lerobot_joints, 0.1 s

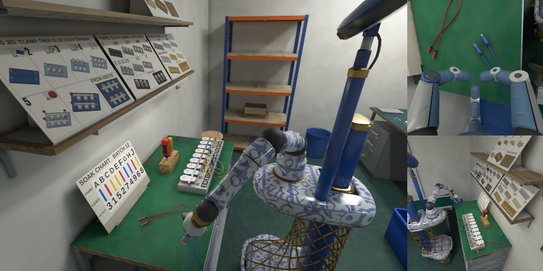R joints -68 59 -19 74 -18 53 -73, 470 400 94, 40 -32 -86, -68 53 -51, 20, tips 0 -18 133, 15 9 132, -16 9 132. Torso joints 590. Base. Camera 247 990 837, 23 -87 -43, -97 -26 0
{"j1.pos": -68.0, "j2.pos": 59.4, "j3.pos": -18.5, "j4.pos": 73.8, "j5.pos": -18.4, "j6.pos": 53.1, "j7.pos": -72.6, "grip.pos": 14, "thumb_x.pos": 0.0, "thumb_y.pos": -18.2, "thumb_z.pos": 133.1, "index_x.pos": 15.3, "index_y.pos": 8.9, "index_z.pos": 132.3, "middle_x.pos": -15.7, "middle_y.pos": 9.0, "middle_z.pos": 132.3, "t1.pos": 590.1, "forward.pos": 0.0, "left.pos": 0.0, "turn_left.pos": 0.0}

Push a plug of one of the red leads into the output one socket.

{"j1.pos": -66.9, "j2.pos": 60.8, "j3.pos": -18.6, "j4.pos": 72.6, "j5.pos": -17.1, "j6.pos": 53.9, "j7.pos": -70.8, "grip.pos": 14, "thumb_x.pos": 0.0, "thumb_y.pos": -18.3, "thumb_z.pos": 133.1, "index_x.pos": 15.6, "index_y.pos": 9.0, "index_z.pos": 132.0, "middle_x.pos": -15.8, "middle_y.pos": 9.0, "middle_z.pos": 132.3, "t1.pos": 590.0, "forward.pos": 0.2, "left.pos": 0.2, "turn_left.pos": 0.0}
